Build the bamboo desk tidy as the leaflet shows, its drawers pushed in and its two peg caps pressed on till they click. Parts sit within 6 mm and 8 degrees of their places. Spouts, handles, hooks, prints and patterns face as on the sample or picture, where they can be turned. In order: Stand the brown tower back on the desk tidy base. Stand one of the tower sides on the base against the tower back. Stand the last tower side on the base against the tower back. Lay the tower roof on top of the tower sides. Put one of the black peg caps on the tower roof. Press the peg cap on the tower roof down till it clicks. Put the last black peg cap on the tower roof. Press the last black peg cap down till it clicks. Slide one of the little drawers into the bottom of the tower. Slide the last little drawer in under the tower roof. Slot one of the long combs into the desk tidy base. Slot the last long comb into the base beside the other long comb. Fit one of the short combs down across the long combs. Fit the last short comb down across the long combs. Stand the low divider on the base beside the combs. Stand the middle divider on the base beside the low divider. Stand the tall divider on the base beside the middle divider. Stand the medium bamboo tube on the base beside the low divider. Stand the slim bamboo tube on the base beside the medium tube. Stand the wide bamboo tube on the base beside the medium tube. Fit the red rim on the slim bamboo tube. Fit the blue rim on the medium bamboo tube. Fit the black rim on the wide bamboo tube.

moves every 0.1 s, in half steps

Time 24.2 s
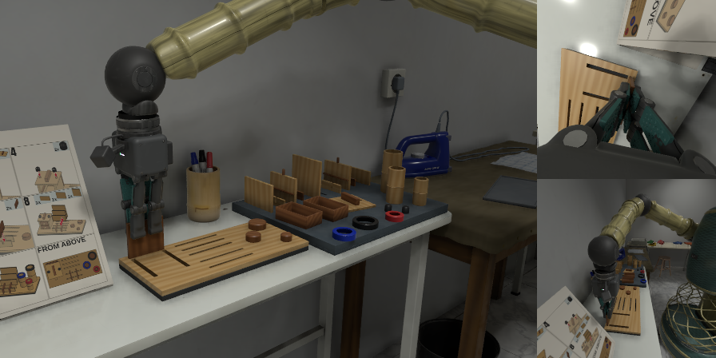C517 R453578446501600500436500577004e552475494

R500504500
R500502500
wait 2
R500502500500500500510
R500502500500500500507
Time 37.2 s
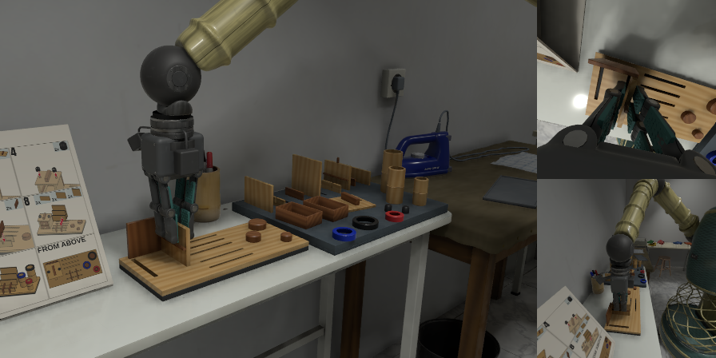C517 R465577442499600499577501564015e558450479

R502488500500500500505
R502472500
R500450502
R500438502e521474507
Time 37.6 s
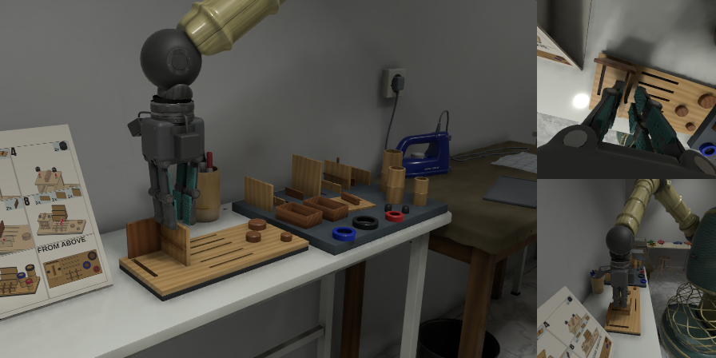C517 R465571442499600499577501564020e560447479

R505444507e524476512
R515458518e525478516
R530474540e533476529
R548484561e545474544
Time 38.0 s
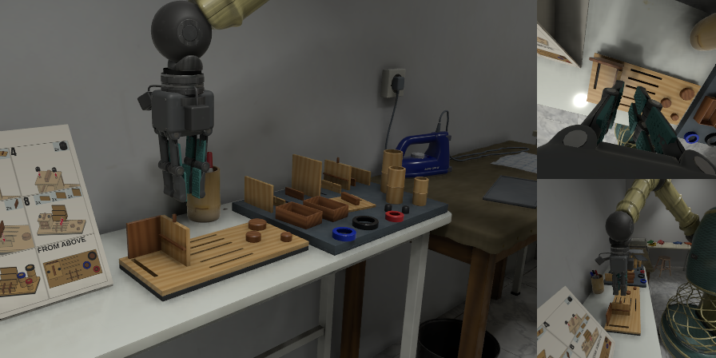C517 R470561449499600499577502564020e566442483

R560492576e551476553
R563496581e555478556
R563498581e557480556
R565498581502500498500e557484554
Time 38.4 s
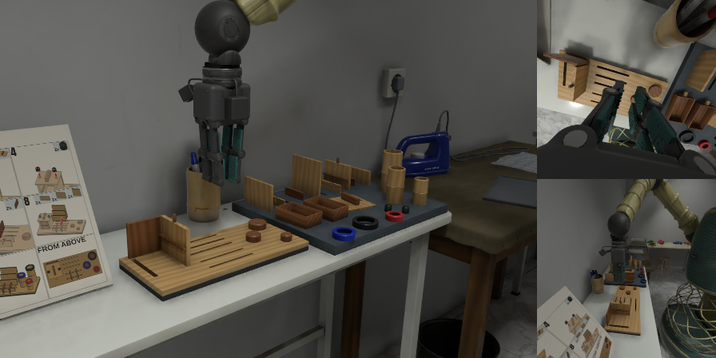C517 R484560466499600499577502564020e578436495

R565498581e558486552
R563500581e560486551
R563500583e562488549
R563498583e564490549
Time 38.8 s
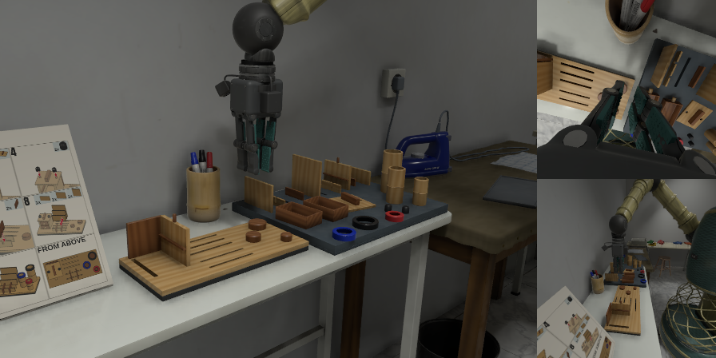C517 R498560484499600499577501564020e592433507

R563498581e566492547
R563498581e565494545
R563498583e567496542
R563498583e569498542
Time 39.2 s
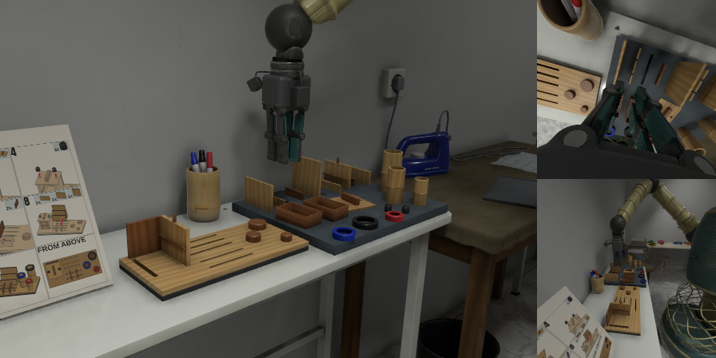C517 R512560502499600499577501564020e607432517

R565498581e569500540
R563498581502498500500e571502538
R563500581e570506536
R563502581e568508534
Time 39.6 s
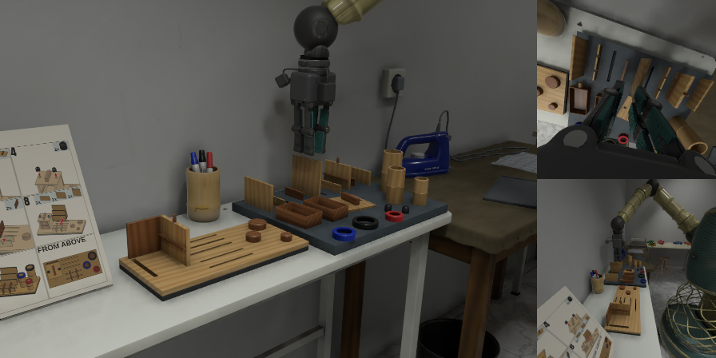C517 R526560520499600499576501565020e622433526

R563504581e566510532
R563508579e564514533
R558512574e557516528
R550512565e548516523
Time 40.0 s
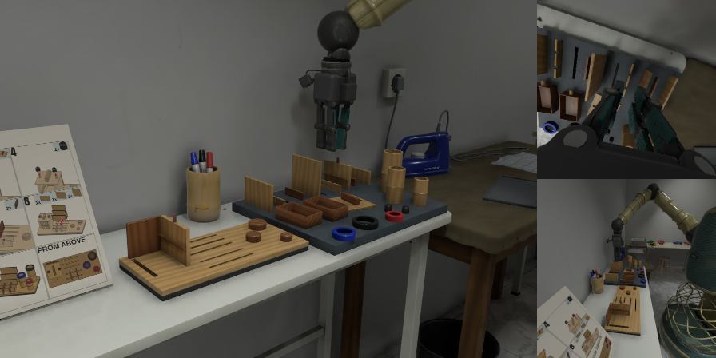C517 R539562537499600499576501565020e637436533

R535510545502500498500e533512515
R520506527
R508502511
hold
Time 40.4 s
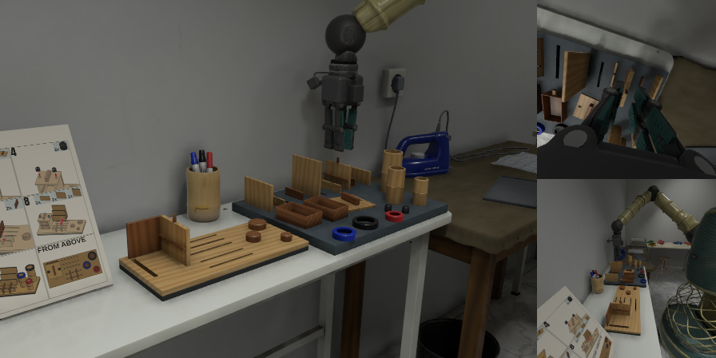C517 R543564542500600500576500565020e642438536

hold
hold
hold
R500508500
R500518500
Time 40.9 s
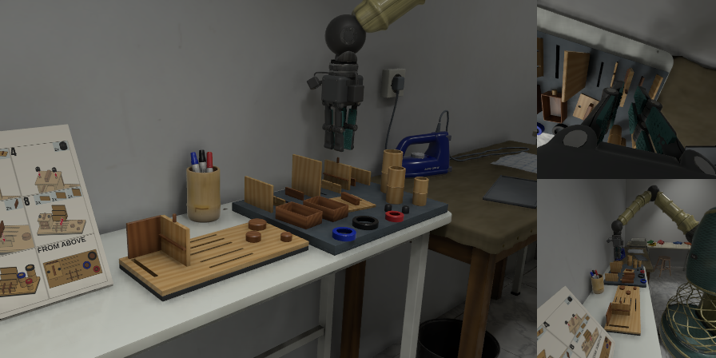C517 R543564542500600500576500565020e642438536

R500536500
R500548500
R500548500e477522512
R498540500e483520511
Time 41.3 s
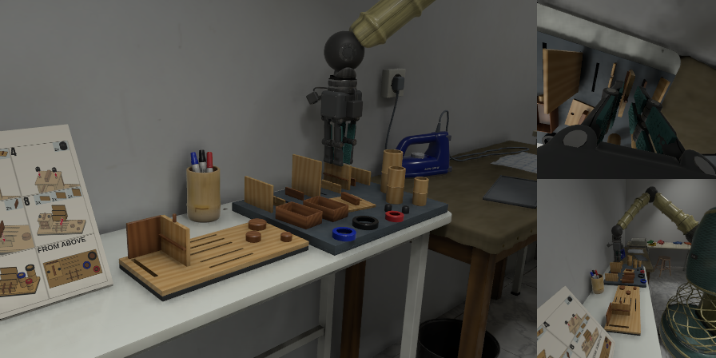C517 R543573542500600500576500565020e637441537

R500528498e487514508
R500518498
R500506498500500500500
R500502500
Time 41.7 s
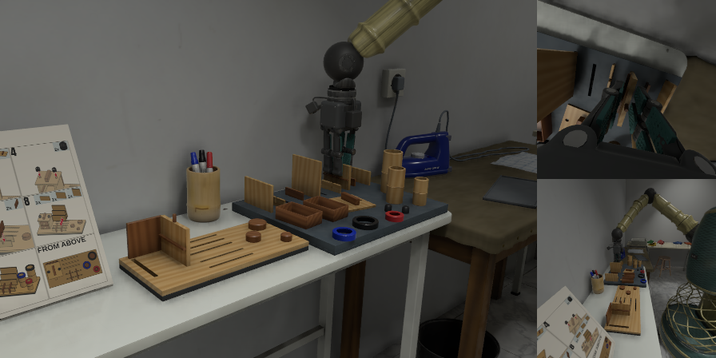C517 R543577542500600500576500565020e635443539

hold
hold
R500500498500500500480
hold
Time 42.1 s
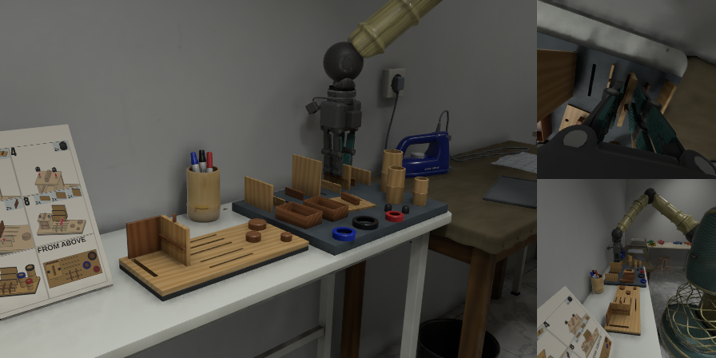C517 R543578542500600500576500565012e635443539

hold
hold
R500498500
hold
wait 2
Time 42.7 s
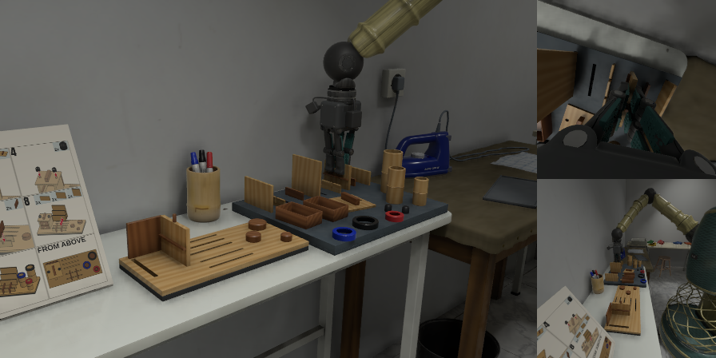C517 R543577542500600500576500565005e635443539

R500486500
R498468498
R493446491500494500500
R487430482500486500500e520478487
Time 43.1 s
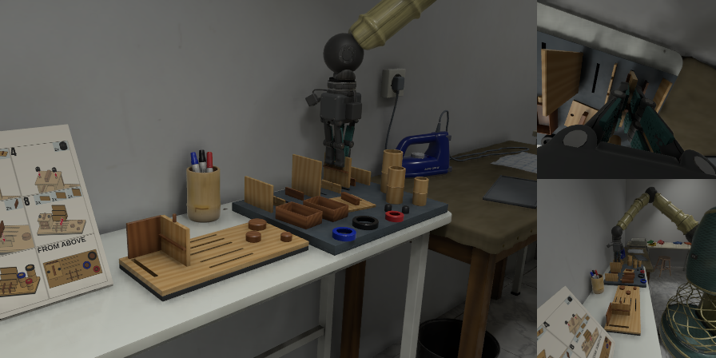C517 R542571542500600500575500566005e638440537

R474422465500472498500e512480488
R462422449500458498500e500482486
R450430437500448500500e484488486
R443442430500444500500e474494490
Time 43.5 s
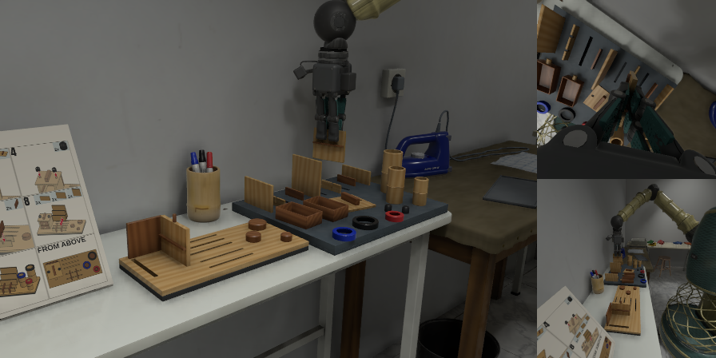C517 R534555531501600500553500585005e638436534

R440458424500438500500e458502492
R437476421500434500500e448510494
R435492417500432500500e441518495
R435500417498432500500e435522496
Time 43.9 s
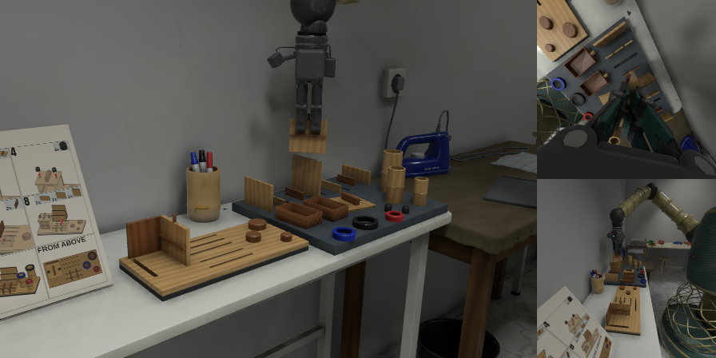C517 R523549517501600501514499599005e627438532

R435504419498434500500e432524494
R435502419498434500500e430526490
R435502417500432502500e429528489
R435502417500432502500e429528485
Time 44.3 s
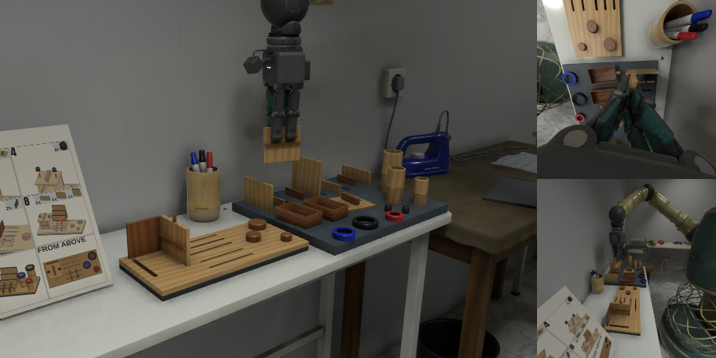C517 R507549497501600501458500591005e611443530

R435504417498432500500e427530483
R435504417498432500500e426532479
R435504419500432500500e428534477
R435502419500432502500e427534473
